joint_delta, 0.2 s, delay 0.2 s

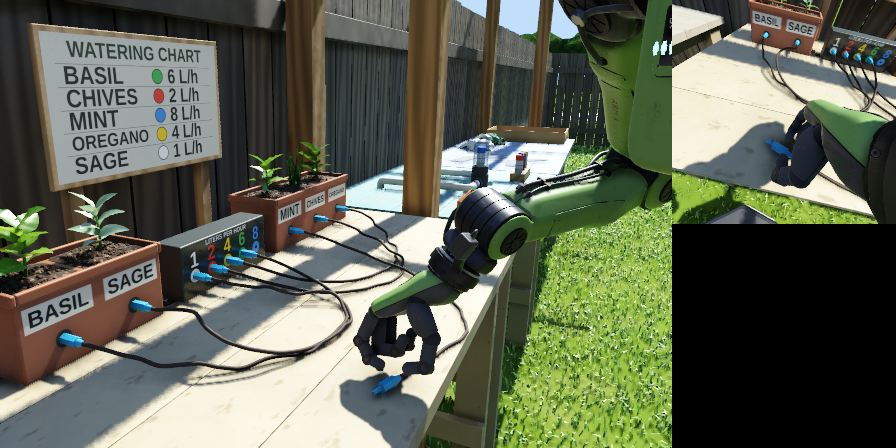R joints -46 32 137 -58 79, 261 -238 17, 14 35 -93, 75 -64 -13, 13, tips 17 27 106, 17 67 108, 6 43 74, -10 40 66. Torso joints 778. Base. Camera 403 329 370, -12 -96 -26, -99 12 0

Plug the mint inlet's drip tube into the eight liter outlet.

R517459460517459495t500503500i500497500m500500500r500500499 B500500500
